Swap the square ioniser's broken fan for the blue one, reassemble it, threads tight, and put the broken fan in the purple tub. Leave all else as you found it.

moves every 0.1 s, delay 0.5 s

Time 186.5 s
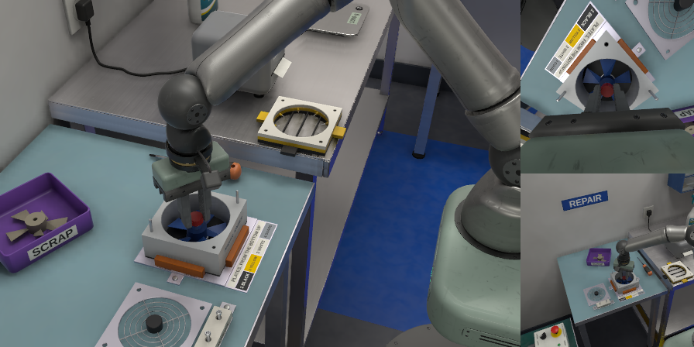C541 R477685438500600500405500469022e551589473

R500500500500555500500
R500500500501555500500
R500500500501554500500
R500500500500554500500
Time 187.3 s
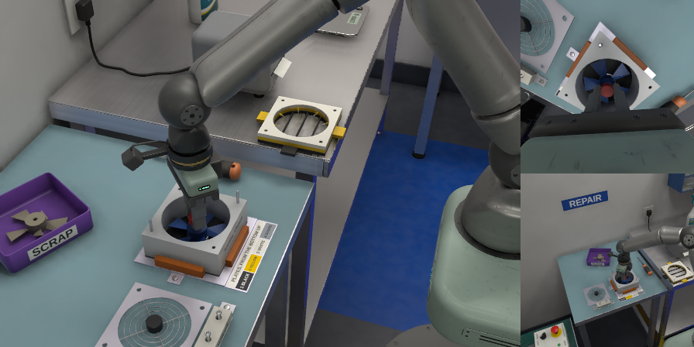C541 R477686438500600500469500595022e554585461

R500500500500555500500
R500500500500555500500
R500500500500554500500
R500500500500554500500
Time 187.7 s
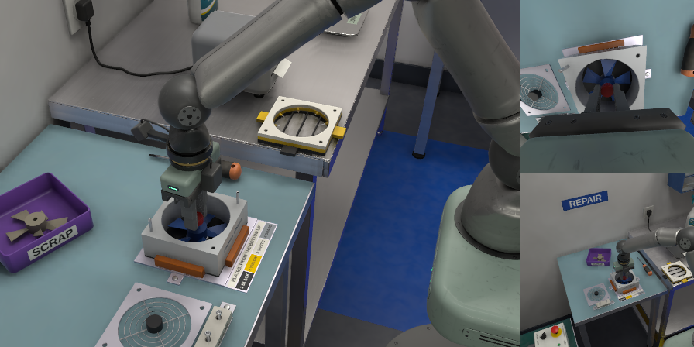C541 R477686438500600500549500587022e555583454

R500500500500555500500
R500500500500555500500
R500500500500551500500
R500500500500532500500
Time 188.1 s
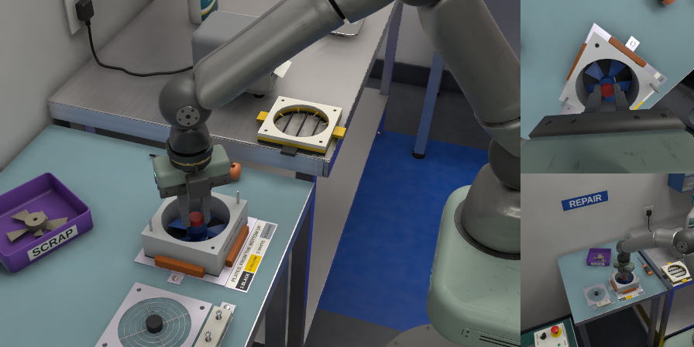C541 R477686438500600500599500512022e556582447

R500500500500508500513
R500500500500480500500
R500500500500457500500
R500500500500447500500
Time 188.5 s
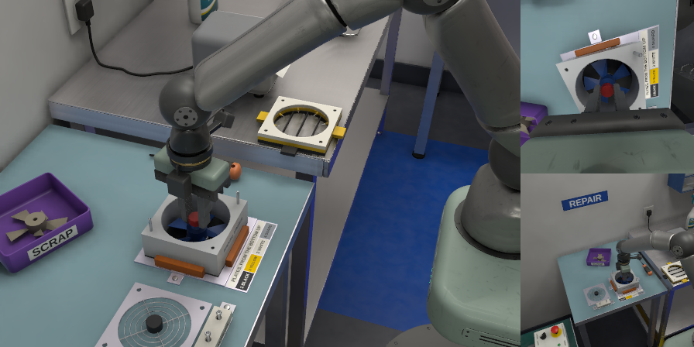C541 R477686438500600500582500442022e556582442

R500500500500445499500
R500500500500445499500
R500500500500446500500e498501517
R500500500500446500500
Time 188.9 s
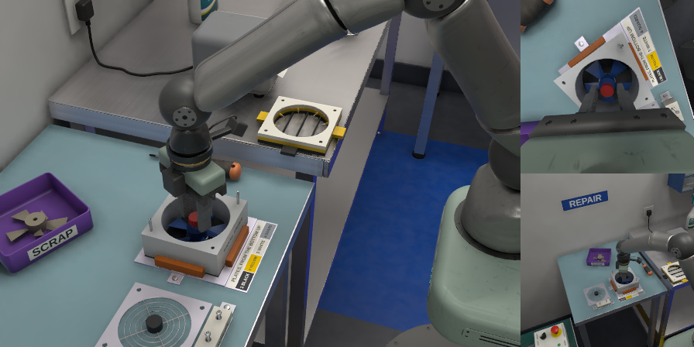C541 R477686438500600500578500438035e556582443

R500500501500446500500
R500500500500446500500
R500500500500446500500
R500500500500445500500
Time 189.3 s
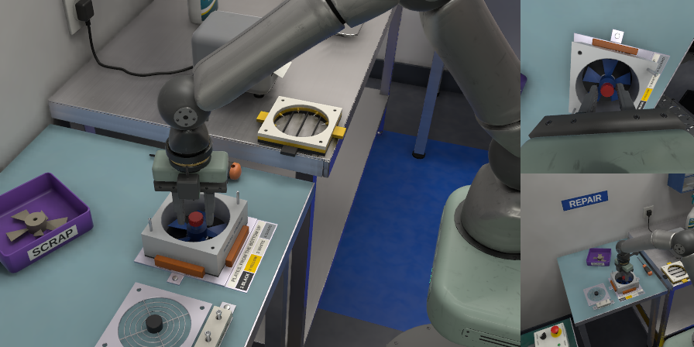C541 R477686438500600500599500516035e555583449

R500500500500446500500
R500500500500446499500
R500501500500446499500
R500500500500446500500
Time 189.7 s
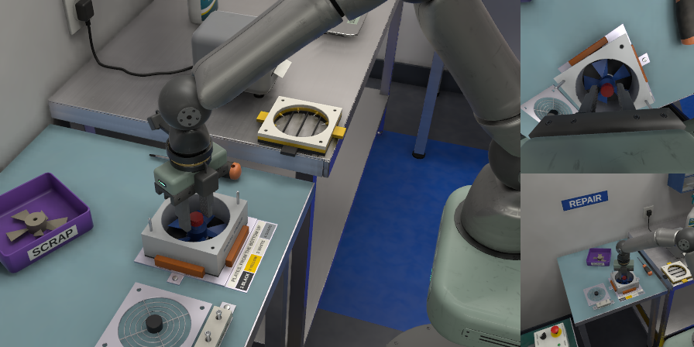C541 R477686438500600500563500578035e555583453

R500500500500446500500e498505518
R500500500500446500500
R500500501500446500500
R500500500500445500500
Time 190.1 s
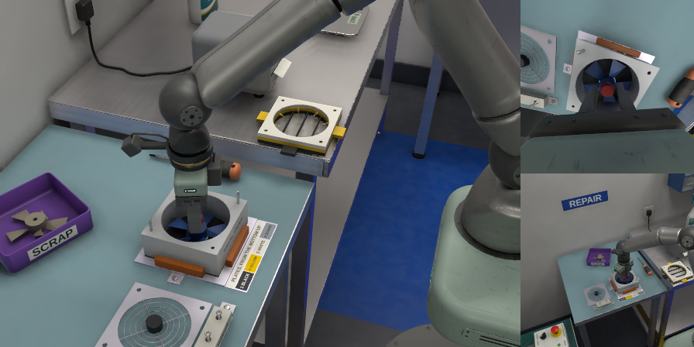C541 R477686438500600500475500597035e554585461

R500501500500445500500
R500500500500446500500
R500500500500446500500
R500500500500446500500e495512520
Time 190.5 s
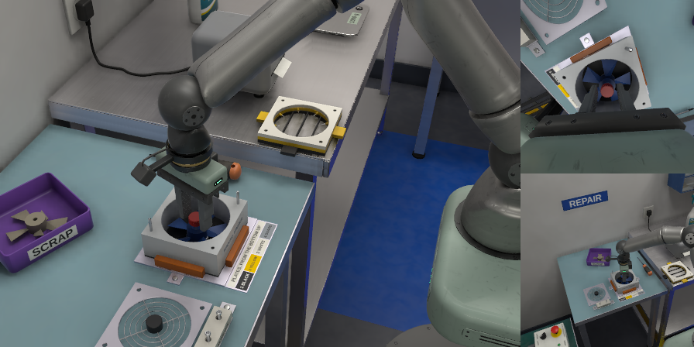C541 R477685438500600500412500547035e553587468

R500500500500450500500
R500500500500468500500
R500500500500492500465
R500501500500521500500
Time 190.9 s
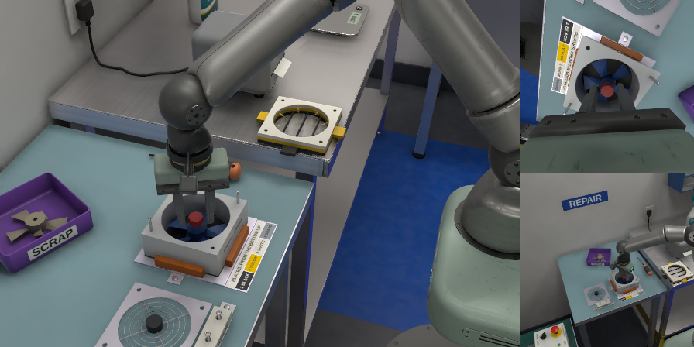C541 R477686438500600500406500466035e551591475

R500501500500544500500
R500500500500553500500
R500500500500554500500
R500500500500554500500
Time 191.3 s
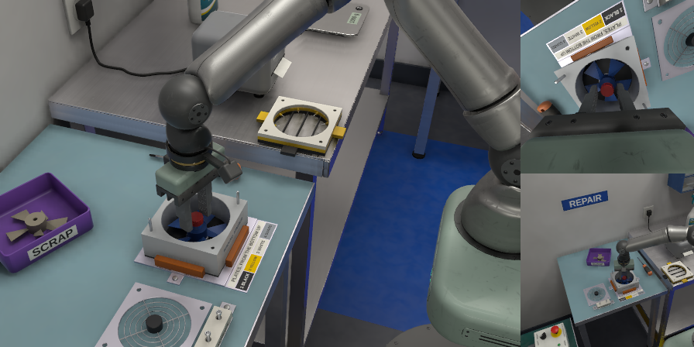C541 R477685438500600500440500420035e550594481

R500500500500555500500
R500500500500555500500
R500500500500554500500e502495486
R500500500500554500500
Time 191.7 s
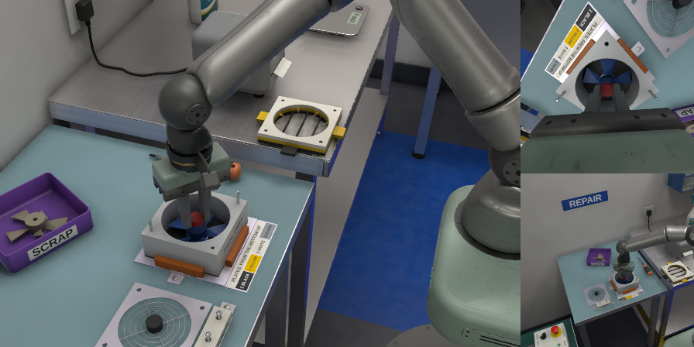C541 R477686438500600500404500471022e552589473

R500500500500555500500
R499500500500555500500
R499500500500554500500
R499500500500554500500
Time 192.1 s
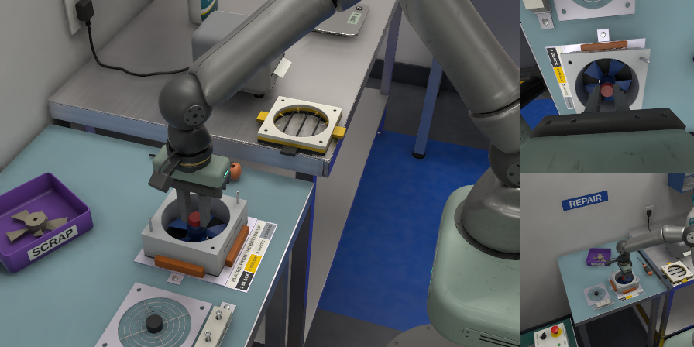C541 R477686438500600500414500551022e553586466

R499500500500554500500
R500500500500555500500
R500500500500555500500
R500500500500554500500
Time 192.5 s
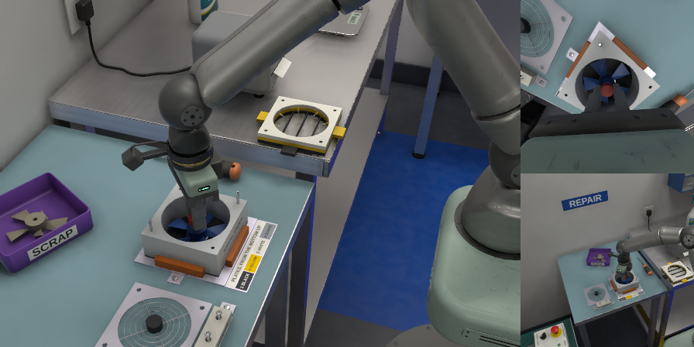C541 R477686438500600500480500598022e554584459

R500500500500554500500e501499490
R500500500500554500500
R500500500500554500500
R500500500500555500500
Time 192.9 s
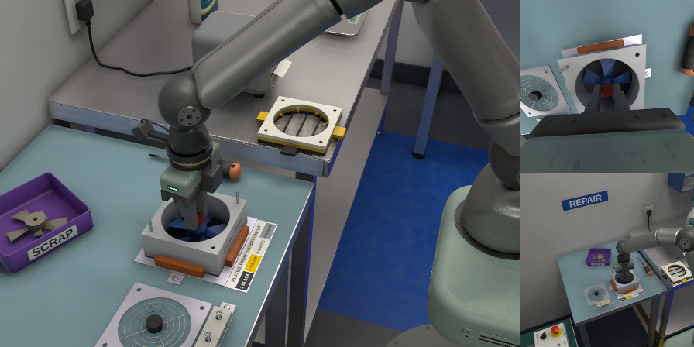C541 R477686438500600500551500586022e555583454

R500500500500555500500
R500500500500554500500
R500500500500550500500
R500500500500532500500
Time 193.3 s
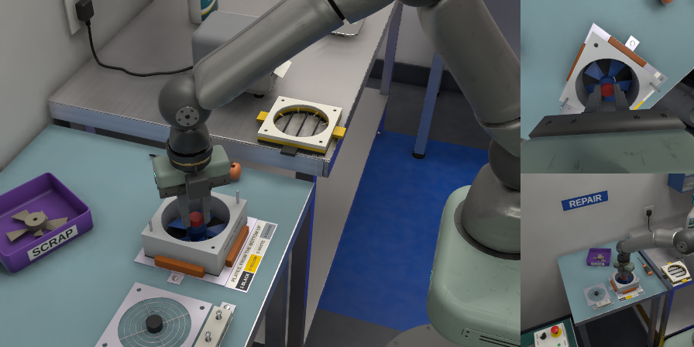C541 R477686438500600500598500521022e555583449

hold
hold
hold
R500500500500477500513
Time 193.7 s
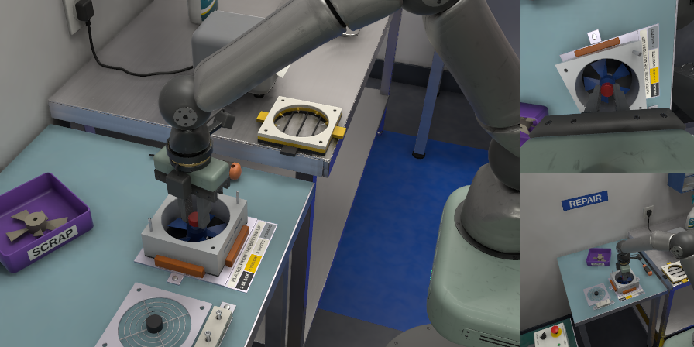C541 R477686438500600500575500434022e556583441

R500500500500454500500
R500500500500446499500
R500500500500446499500
R500501500500446500500e498500517
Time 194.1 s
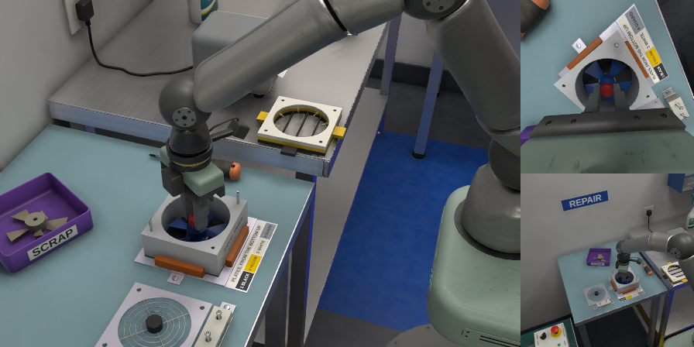C541 R477686438500600500561500421022e556583440

R500500500500446500500
R500500500500445500500
R500500500500445500500
R500500501500446500500
